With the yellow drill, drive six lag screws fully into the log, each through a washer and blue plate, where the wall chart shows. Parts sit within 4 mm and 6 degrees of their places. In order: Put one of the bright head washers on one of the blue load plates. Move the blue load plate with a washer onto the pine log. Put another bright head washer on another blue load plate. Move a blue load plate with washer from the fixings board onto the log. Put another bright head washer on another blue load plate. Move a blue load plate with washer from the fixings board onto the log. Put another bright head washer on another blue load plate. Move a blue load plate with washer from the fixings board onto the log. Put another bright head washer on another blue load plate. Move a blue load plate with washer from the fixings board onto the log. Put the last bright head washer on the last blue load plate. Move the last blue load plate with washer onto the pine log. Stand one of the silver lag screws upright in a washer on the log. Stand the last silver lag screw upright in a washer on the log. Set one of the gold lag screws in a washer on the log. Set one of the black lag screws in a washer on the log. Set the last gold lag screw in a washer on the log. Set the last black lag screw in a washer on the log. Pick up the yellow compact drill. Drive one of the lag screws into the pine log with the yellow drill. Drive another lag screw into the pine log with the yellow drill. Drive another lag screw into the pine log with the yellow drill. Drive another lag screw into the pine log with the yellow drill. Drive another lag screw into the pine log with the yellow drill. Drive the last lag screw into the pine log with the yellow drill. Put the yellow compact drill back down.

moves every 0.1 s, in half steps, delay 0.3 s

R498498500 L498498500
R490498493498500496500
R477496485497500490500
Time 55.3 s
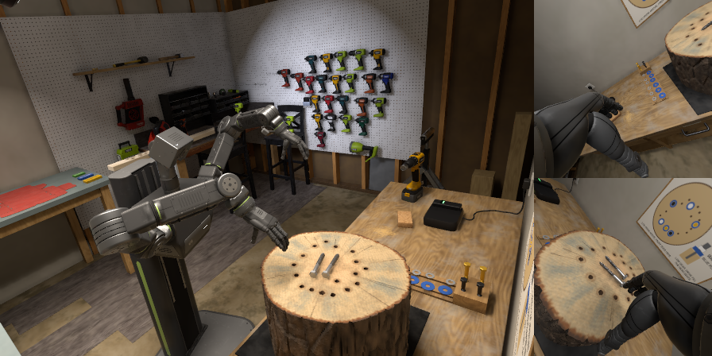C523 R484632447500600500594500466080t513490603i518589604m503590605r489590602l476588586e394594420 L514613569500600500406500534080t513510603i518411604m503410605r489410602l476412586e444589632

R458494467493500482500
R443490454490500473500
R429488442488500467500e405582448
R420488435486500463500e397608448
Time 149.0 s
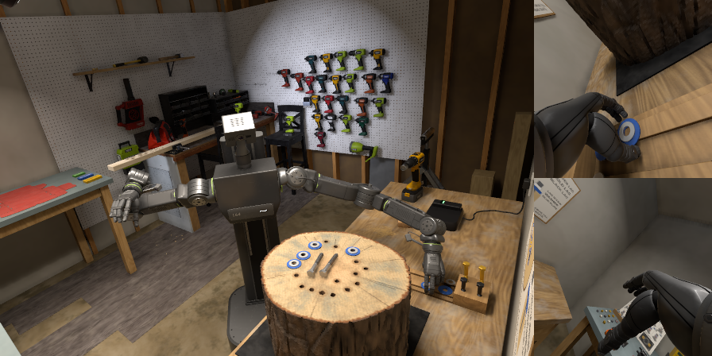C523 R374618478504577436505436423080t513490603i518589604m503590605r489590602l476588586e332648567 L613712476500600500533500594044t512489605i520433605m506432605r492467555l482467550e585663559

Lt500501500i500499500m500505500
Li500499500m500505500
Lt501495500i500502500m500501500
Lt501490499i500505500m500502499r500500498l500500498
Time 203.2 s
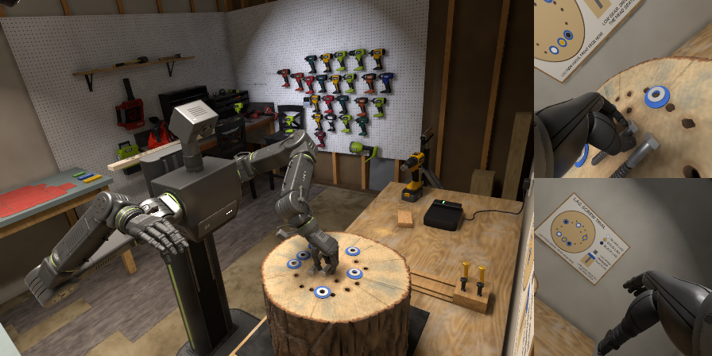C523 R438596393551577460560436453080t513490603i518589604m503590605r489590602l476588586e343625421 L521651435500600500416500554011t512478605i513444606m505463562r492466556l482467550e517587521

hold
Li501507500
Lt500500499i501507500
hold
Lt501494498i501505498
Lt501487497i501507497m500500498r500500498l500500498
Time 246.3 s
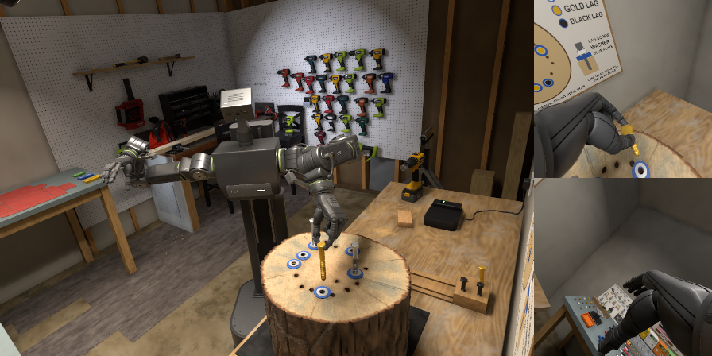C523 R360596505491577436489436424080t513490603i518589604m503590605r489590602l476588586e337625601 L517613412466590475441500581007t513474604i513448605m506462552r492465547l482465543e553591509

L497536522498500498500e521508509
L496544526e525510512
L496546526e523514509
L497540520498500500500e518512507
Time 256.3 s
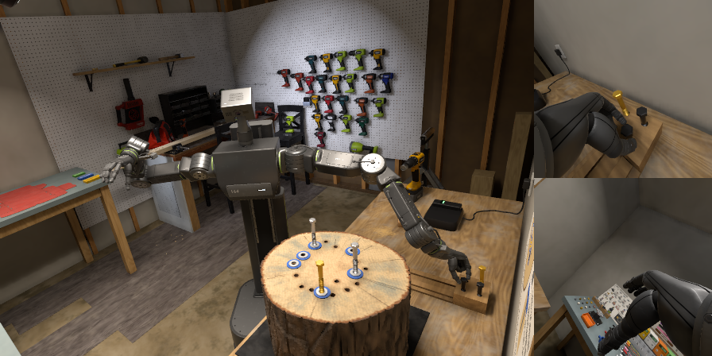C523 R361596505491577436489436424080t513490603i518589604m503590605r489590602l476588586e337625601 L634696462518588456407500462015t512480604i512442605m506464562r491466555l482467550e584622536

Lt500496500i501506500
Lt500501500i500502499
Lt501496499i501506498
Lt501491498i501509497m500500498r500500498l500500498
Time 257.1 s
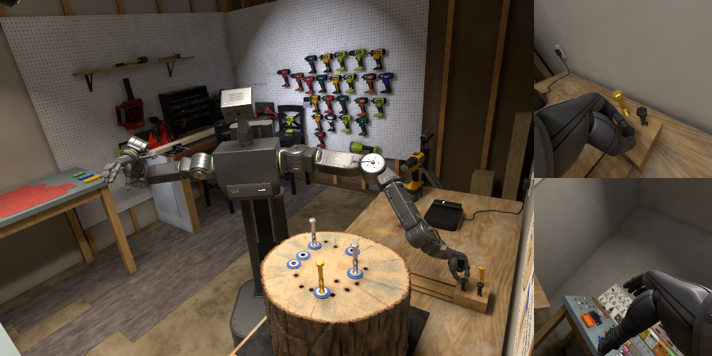C523 R361596505491577436489436424080t513490603i518589604m503590605r489590602l476588586e337625601 L634696462518588456407500462008t513477604i513450605m506464561r491466554l482467549e584622536

Lr500500498l501500498
Lm500500497r500500498l500500498
hold
Lm500500497r500500498l500500498
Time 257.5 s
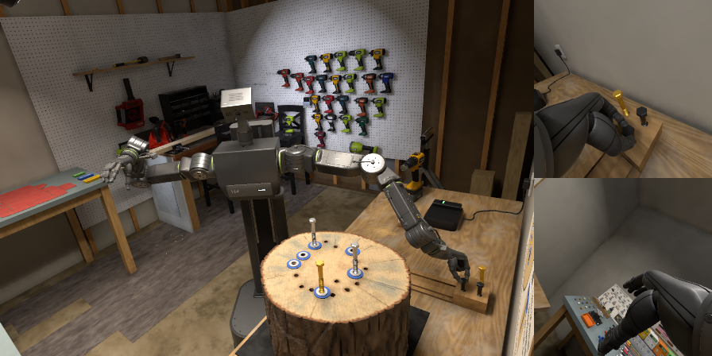C523 R361596505491577436489436424080t513490603i518589604m503590605r489590602l476588586e337625601 L634696462518588456407500462007t512476604i513450605m506463557r492466551l482467546e584622536

L500488502
L500468502m500499498r500499498l500499498
L498438502
L498408502500502500500
L496384502500508500500
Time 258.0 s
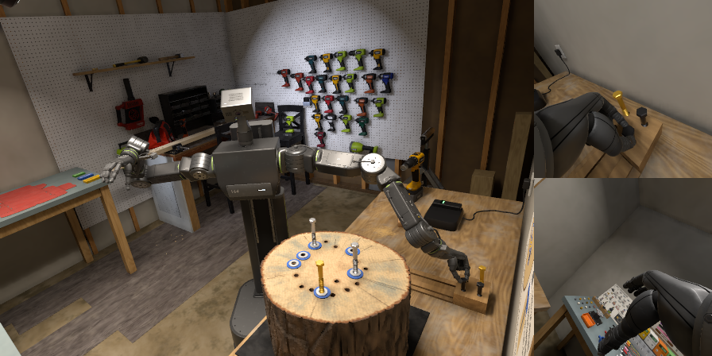C523 R361596505491577436489436424080t513490603i518589604m503590605r489590602l476588586e337625601 L634695462518588456407500462007t512476604i513450605m506463554r492466549l482467544e584622536

L494370502500518500500t502488497r500499499l500499500
L490366501500530500500
L488366501500540498500
L488368501500544498500
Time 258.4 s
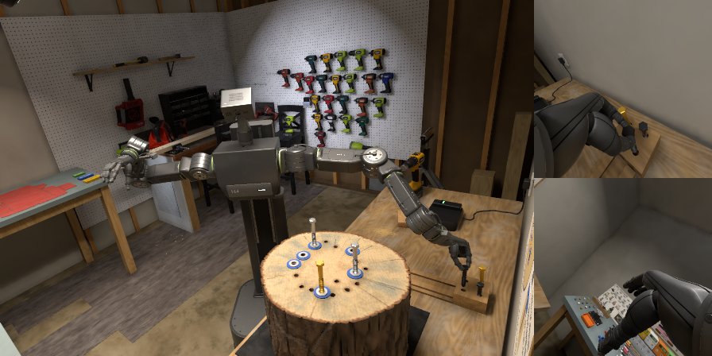C523 R361596505491577436489436424080t513490603i518589604m503590605r489590602l476588586e337625601 L634680462517588456407500464008t512476604i513450605m506462553r492465548l482466543e587619541

L486368499500548498500
L480372499500548498500
L472380498500548498500
L460390498500548498500
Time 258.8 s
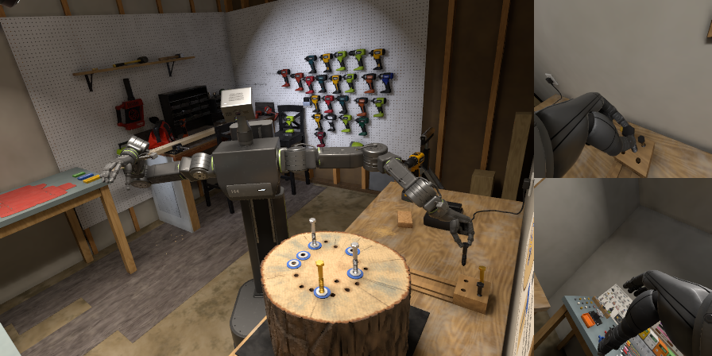C523 R361596505491577436489436424080t513490603i518589604m503590605r489590602l476588586e337625601 L632659462507589454401501485008t513476604i513450605m506462553r492465547l482465543e591617552

L446400497500548500500
L428412494500548500500
L412426493500548500500
L394440492500548498500
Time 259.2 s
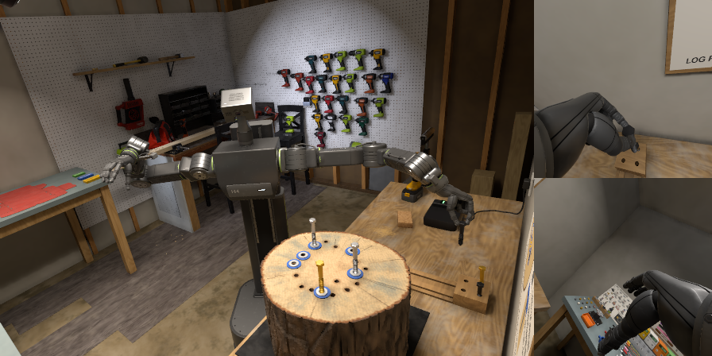C523 R361596505491577436489436424080t513490603i518589604m503590605r489590602l476588586e337625601 L625637461494589455401501516008t513476604i513450605m506462553r492465547l482465543e592616558

L380456491502546500500
L368470488502544500500
L363480488502542500500
L361488487502540500500
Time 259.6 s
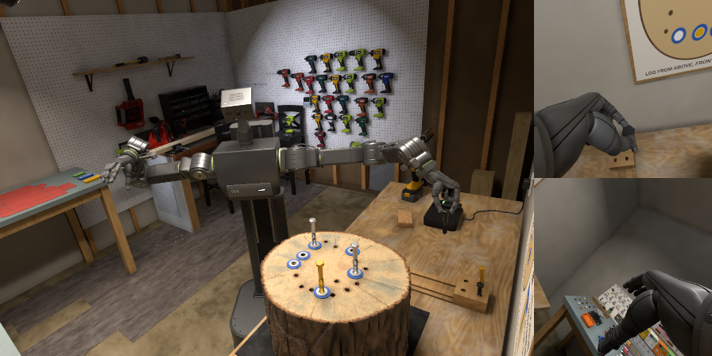C523 R361596505491577436489436424080t513490603i518589604m503590605r489590602l476588586e337625601 L609627459483589458409502542008t513476604i513450605m506462553r492465547l482465543e592616558

L361490487502540500500
L359492487502540500500
L359492487502540500500
L359492487502540502500
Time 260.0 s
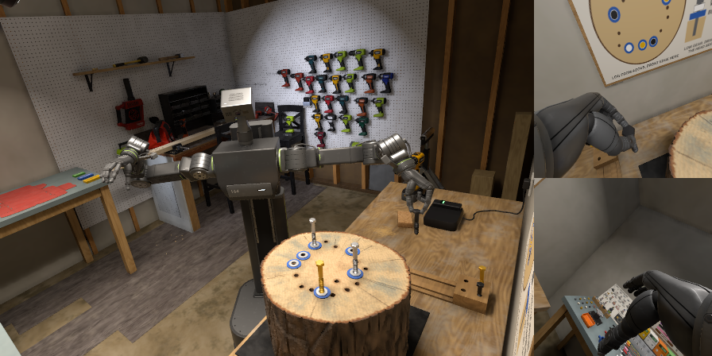C523 R361596505491577437489436424080t513490603i518589604m503590605r489590602l476588586e337625601 L586624456474590465422502562008t513476604i513450605m506462553r492465547l482465543e592614556

Re498500500 L359492487502540502500e485476457
L359492485500540502500e483472455
L361490487500540500500e479468451
L361490487502540500500e473466444
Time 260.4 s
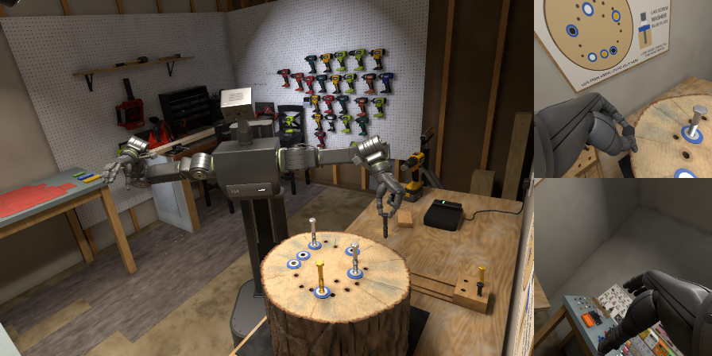C523 R361596505491577436489436424080t513490603i518589604m503590605r489590602l476588586e337625601 L563623453467590472438502578008t513476604i513450605m506462553r492465547l482465543e590612549

L359492487502540500500
L359490485502540502500
L359492485502540502500
L365492486502538502500
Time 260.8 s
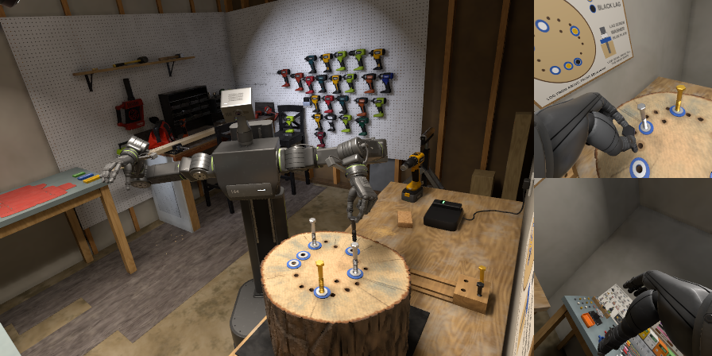C523 R361596505491577436489436424080t513490603i518589604m503590605r489590602l476588586e337625601 L542621451463591480455502589008t513476604i513450605m506462553r492465547l482465543e587608543

L372494488502536500500e452470437
L388494489500530500500e453472445
L412494493500524500500
L440496496500516502500
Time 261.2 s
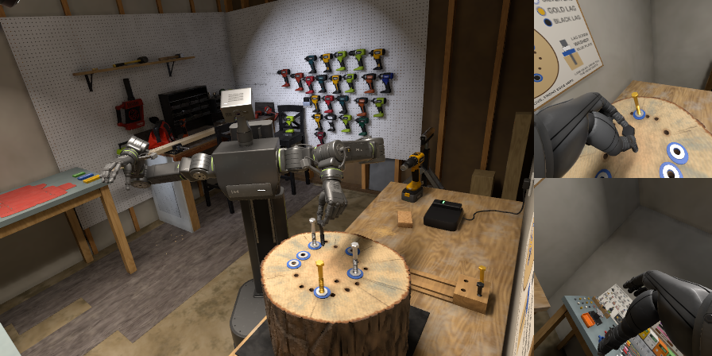C523 R360596505491577436489436424080t513490603i518589604m503590605r489590602l476588586e337625601 L517620448460591491478500598008t513476604i513450605m506462553r492465547l482465543e579602529

L468498498
L488498501
hold
hold
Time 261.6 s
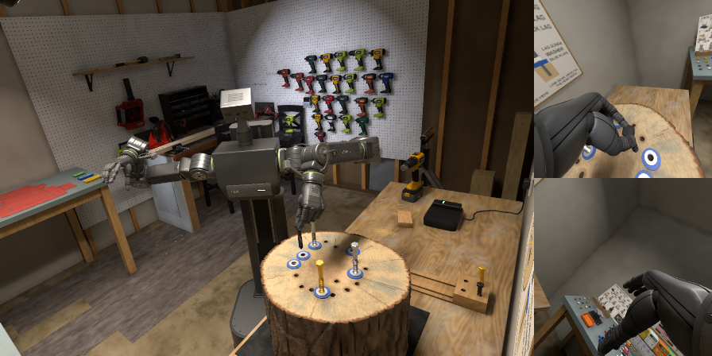C523 R360596505491577436489436424080t513490603i518589604m503590605r489590602l476588586e337625601 L505619446459591495489500599008t513476604i513450605m506462553r492465547l482465543e574599524

hold
hold
hold
L502500502
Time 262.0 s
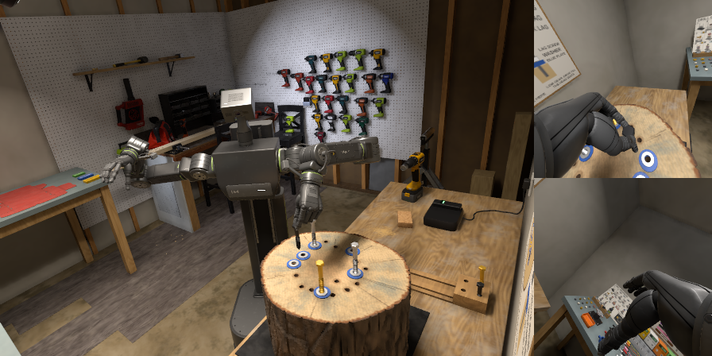C523 R360596505491577436489436424080t513490603i518589604m503590605r489590602l476588586e337625601 L504619446458591495490500599008t513476604i513450605m506462553r492465547l482465543e574599523

hold
hold
L502498502
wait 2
L496512506
L487528509498500502500
L481544511
L479548511496500502500
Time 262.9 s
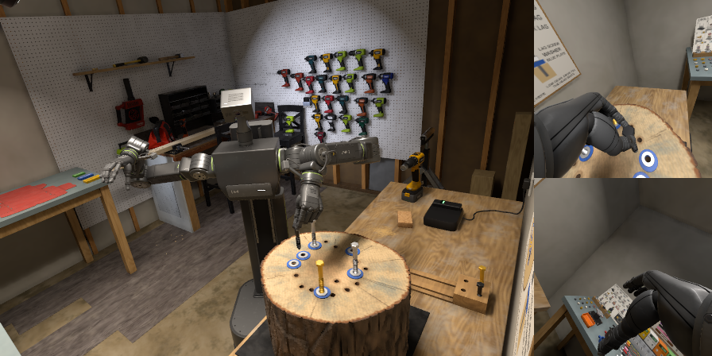C523 R360596505491577436489436424080t513490603i518589604m503590605r489590602l476588586e337625601 L505619446458591495489500599008t513476604i513450605m506462553r492465547l482465543e574599523

L483544511
L489534509498500502500
L496526506
L498520504
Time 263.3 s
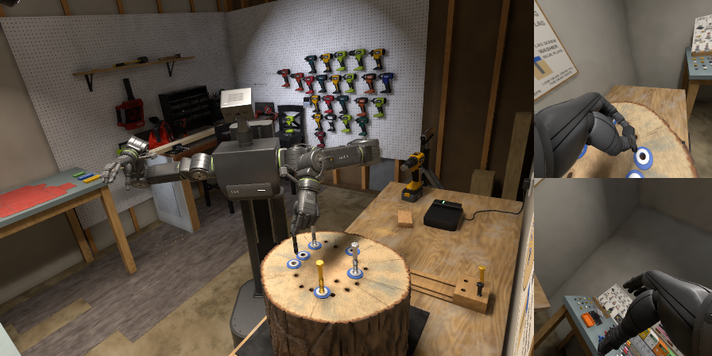C523 R360596505491577436489436424080t513490603i518589604m503590605r489590602l476588586e337625601 L502626448458590494489501599008t513476604i513450605m506462553r492465547l482465543e574602523

L500516502t500488497r500499499
L500514502
L500514502
L500514502
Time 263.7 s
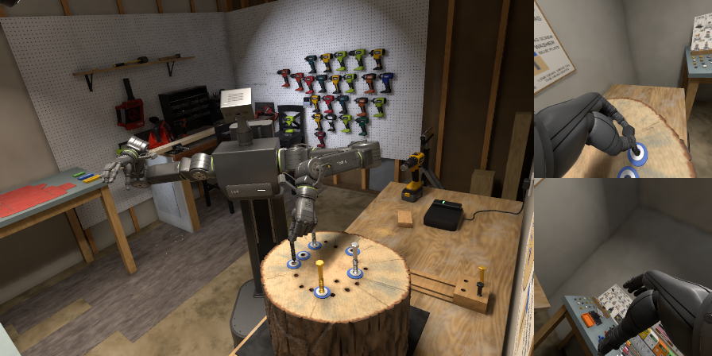C523 R360596505491577436489436424080t513490603i518589604m503590605r489590602l476588586e337625601 L500631448457590494489502599008t513476604i513450605m506462553r492465547l482465543e575603523

L502514500
L502512500
L502508502
L500504502
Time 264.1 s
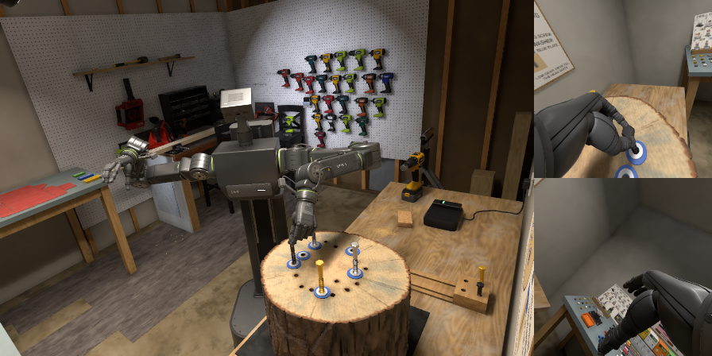C523 R360596505491577436489436424080t513490603i518589604m503590605r489590602l476588586e337625601 L500633448457590494489502599008t512476604i513450605m506462553r492464547l482465543e575604523

hold
hold
hold
Lt501491497i501509497
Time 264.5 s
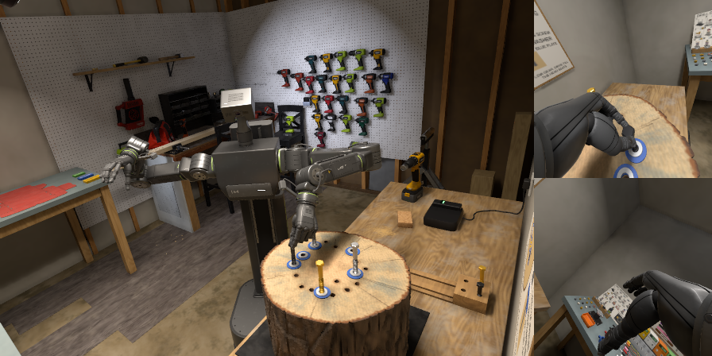C523 R360596505491577436489436424080t513490603i518589604m503590605r489590602l476588586e337625601 L500635448457590494489502599008t512476604i513450605m506462553r492464547l482465543e575605523

Lt500497499i500503499
Lt500501500i500499500
Lt500501500i500499500
Lt500502500i500498500
Lt500502500i500498500
Lt500505500i499493500m500500501r500501501l500500501
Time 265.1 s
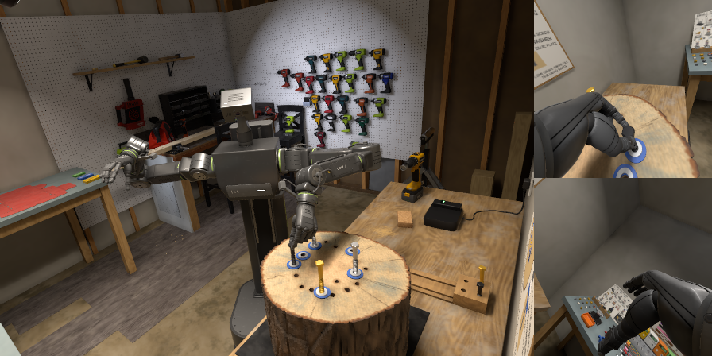C523 R360596505491577436489436424080t513490603i518589604m503590605r489590602l476588586e337625601 L500635448457590494489502599010t512478604i513448606m506462553r492464547l482465543e575605523

Lt501507500i500490500m500500503l500500502
Lt501504500m500501504r500502505l500501503
Lm499500505r500501504l501502505
Lm499500505
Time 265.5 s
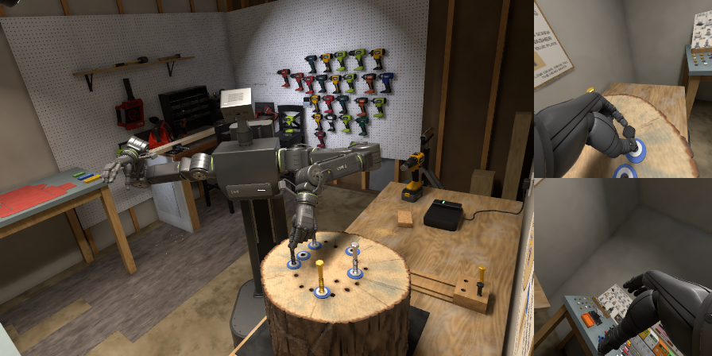C523 R360596505491577436489436424080t513490603i518589604m503590605r489590602l476588586e337625601 L500635448457590494489502599015t512481604i513444606m506462553r492464547l481465543e575605523

Lm500500505r500500504l500500502
Lr500501504l500500501
Li500501500r500501503l500500501
Ll501501502
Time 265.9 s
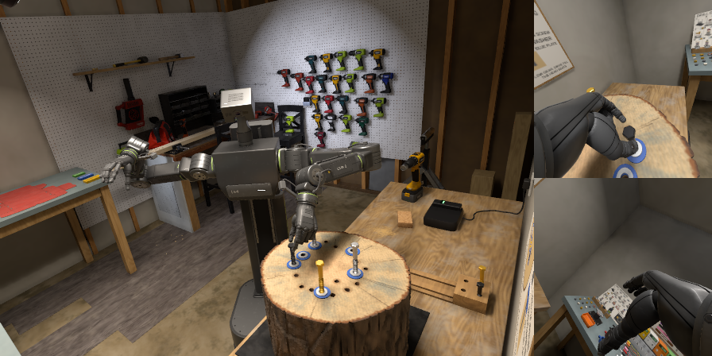C523 R360596505491577436489436424080t513490603i518589604m503590605r489590602l476588586e337625601 L500635448457590494489502599021t513484604i513437606m505463560r492466552l482467548e575605523

Ll500500501
Ll500500501
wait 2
L502478502
L506456502e498482502
L524432505e505476512
L548420509e516476527
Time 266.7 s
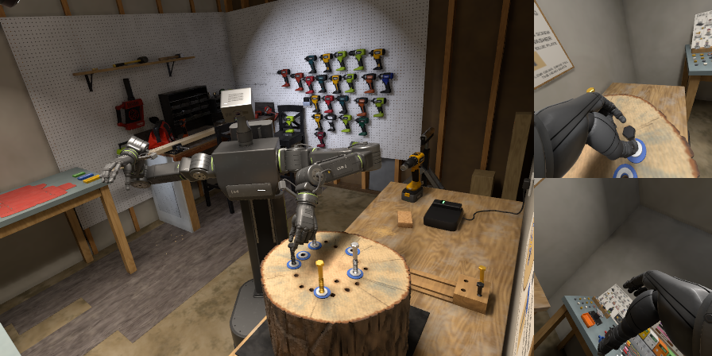C523 R360596505491577436489436424080t513490603i518589604m503590605r489590602l476588586e337625601 L500635448457590494489502599021t513484604i513438606m506463562r492467555l482467550e575605523

L581428513
L609446517
L629468518500494500500
L637488520500488500500
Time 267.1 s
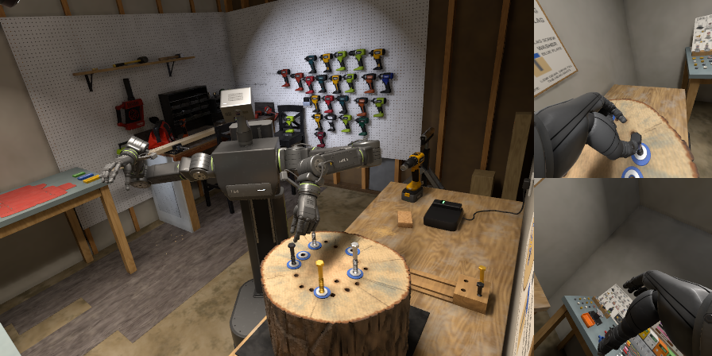C523 R360596505491577436489436424080t513490603i518589604m503590605r489590602l476588586e337625601 L505625449457590493489502599021t513484604i513438606m506463562r492467555l482467550e577601527

L637506520500478500500
L635524522500470502500
L629538522498462502500
L625548522498456502500
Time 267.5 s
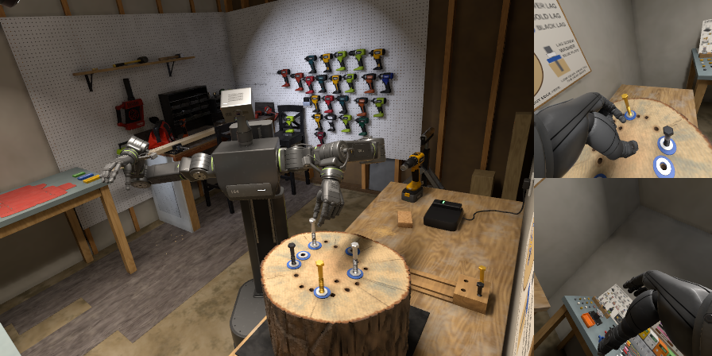C523 R360596505491577436489436424080t513490603i518589604m503590605r489590602l476588586e337625601 L523620451457590492487502599021t513484604i513438606m506463562r492467555l482467550e583604535

L617554519500454502500
L611558519500454502500
L607560519500452502500
L607560519498452500500
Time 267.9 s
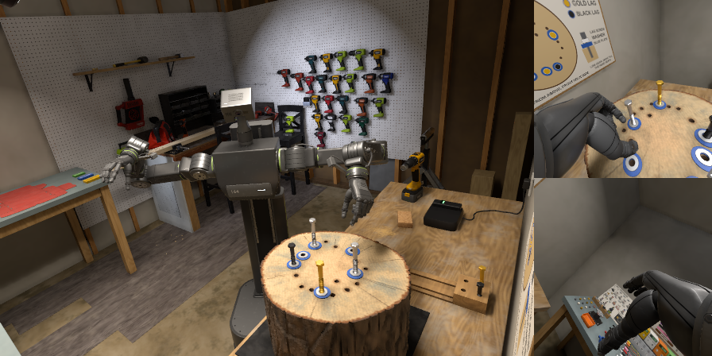C523 R360596505491577436489436424080t513490603i518589604m503590605r489590602l476588586e337625601 L544625455458589483467503595021t513484604i513438606m506463562r492467555l482467550e589611548

L607560519498452500500
L607560519498452500500e505524544
L605560518498452502500e502526538
L605560518498452502500e502522530
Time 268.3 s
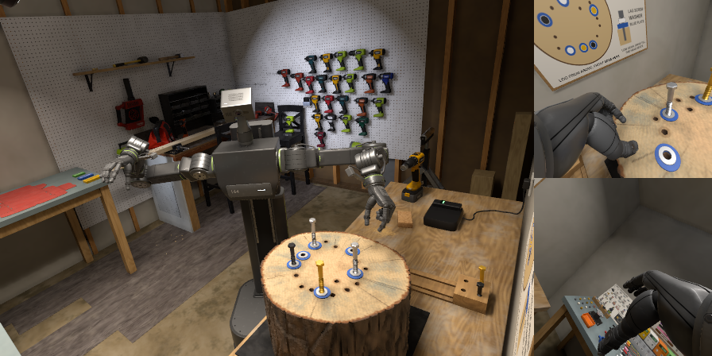C523 R361596505491577436489436424080t513490603i518589604m503590605r489590602l476588586e337625601 L565636458464588471441502580021t513484604i513438606m506463562r492467555l482467550e593617560

L603558518498454502500
L603560518500454502500
L605560518500452502500
L605560516498452502500
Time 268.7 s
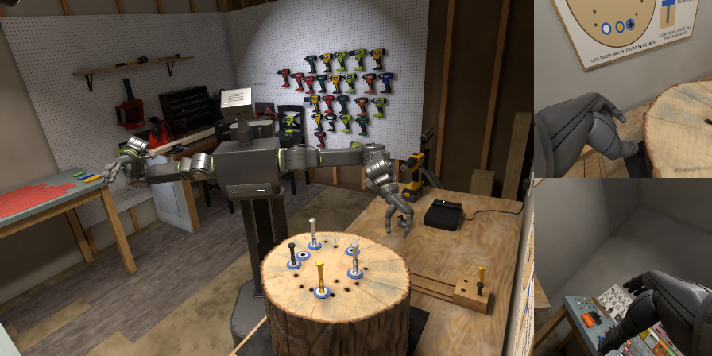C523 R361596505491577436489436424080t513490603i518589604m503590605r489590602l476588586e337625601 L583646460472588461421502561021t513484604i513438606m506463562r492467555l482467550e593621566

L605560516498452502500
L603558516498452502500
L603558518500452500500
L603558516498452500500
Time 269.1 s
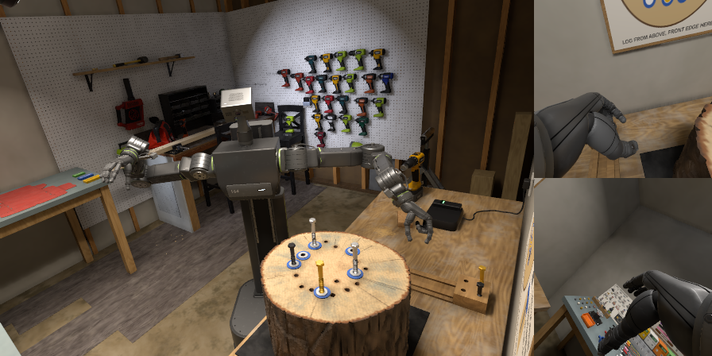C523 R361596505491577436489436424080t513490603i518589604m503590605r489590602l476588586e337625601 L601656463482587454408501538021t513484604i513438606m506463562r492467555l482467550e593622568

L603560516498452500500
L603558514498452502500
L603558516498452502500
L603558514500452502500
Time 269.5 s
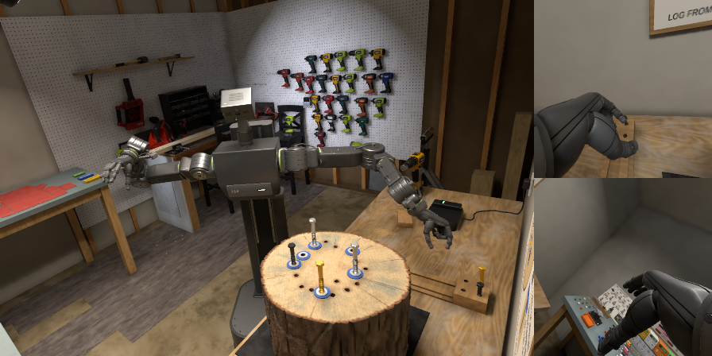C523 R361596505491577436489436424080t513490603i518589604m503590605r489590602l476588586e337625601 L619666466494586450401500512021t513484604i513438606m506463562r492467555l482467550e593621565

L597554514500454500500
L589548511500458500500
L571538510498466500500
L554528507498474500500
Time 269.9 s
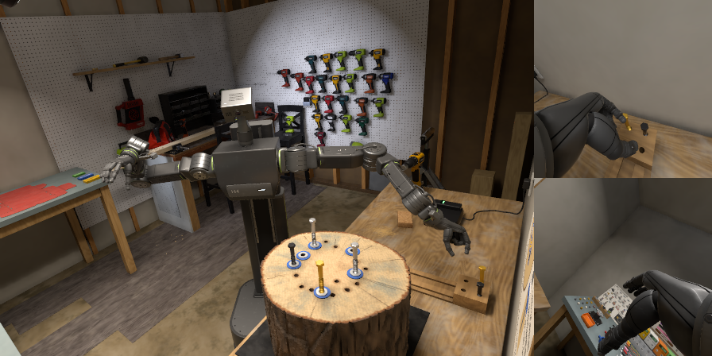C523 R361596505491577436489436424080t513490603i518589604m503590605r489590602l476588586e337625601 L636677468506586450401498485021t513484604i513438606m506463562r492467555l482467550e592619557

L532516506
hold
L504500502
hold
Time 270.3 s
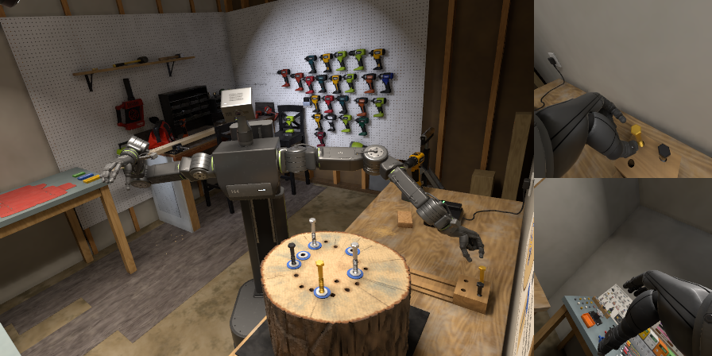C523 R361596505491577436489436424080t513490603i518589604m503590605r489590602l476588586e337625601 L649683470515586451406497467021t513484604i513438606m506463562r492467555l482467550e590620548

hold
hold
hold
L498498500
L496498500
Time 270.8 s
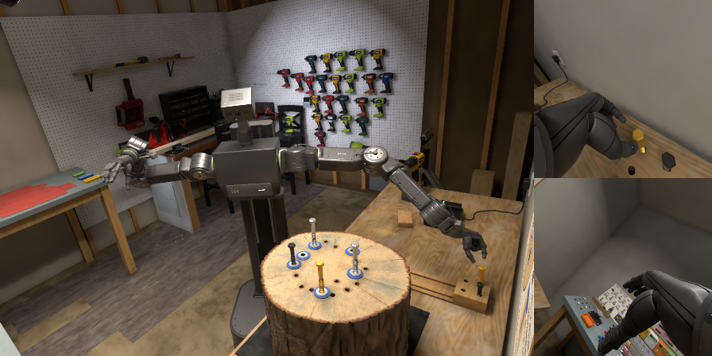C523 R361596505491577436489436424080t513490603i518589604m503590605r489590602l476588586e337625601 L650684470516586451406498465021t513484604i513438606m506463562r492467555l482467550e589620547

hold
hold
hold
hold
L502508496
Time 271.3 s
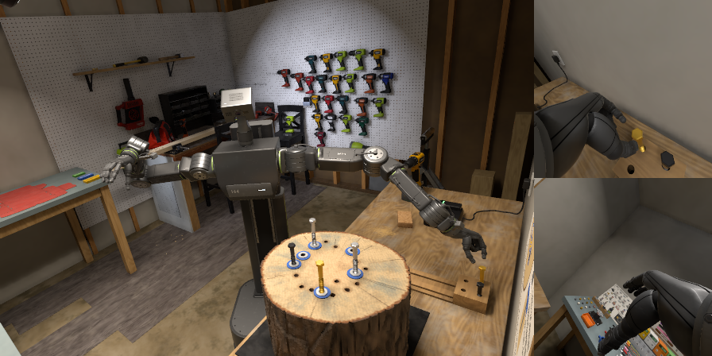C523 R361596505491577436489436424080t513490603i518589604m503590605r489590602l476588586e337625601 L649684470516586451406498465021t513484604i513438606m506463562r492467555l482467550e589620547

L503518490498500498500
L503522486
L505522486
L505518486498500498500
L503516490
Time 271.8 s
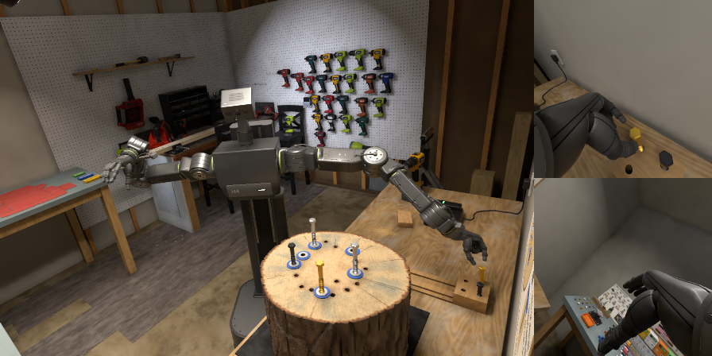C523 R361596505491577436489436424080t513490603i518589604m503590605r489590602l476588586e337625601 L650686469516586451406498465021t513484604i513438606m506463562r492467555l482467550e589620546

L500510494
hold
hold
L500500502
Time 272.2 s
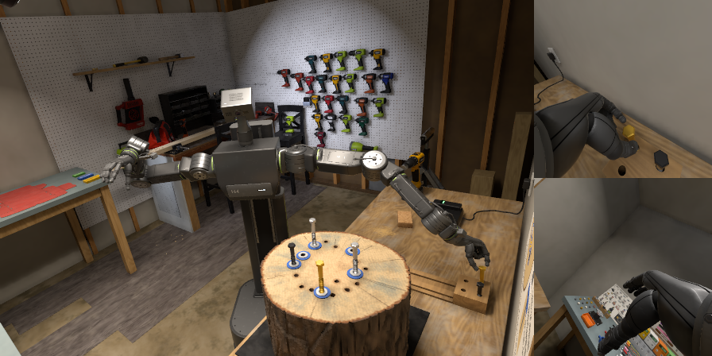C523 R361596505491577436489436424080t513490603i518589604m503590605r489590602l476588586e337625601 L651689466517585450406499465021t513484604i513438606m506463562r492467555l482467550e587622540

hold
hold
Lt500496501i500506500
hold
Lt500495500i500506500
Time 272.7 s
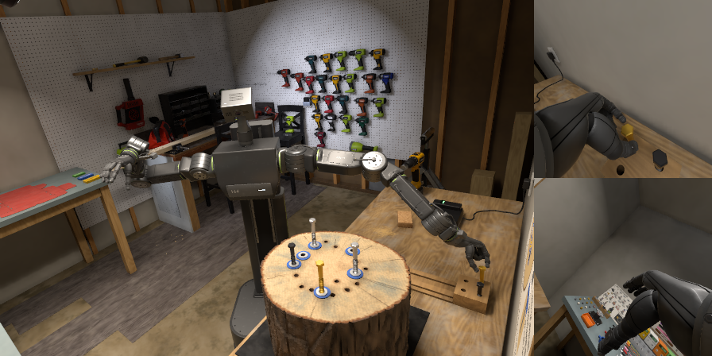C523 R361596505491577436489436424080t513490603i518589604m503590605r489590602l476588586e337625601 L651690466517585450406499465021t513484604i513438606m506463562r492467555l482467550e586622540

Lt500494500i500506500
Lt500494500i500506500
Li500506500
Lt499495500i500505500
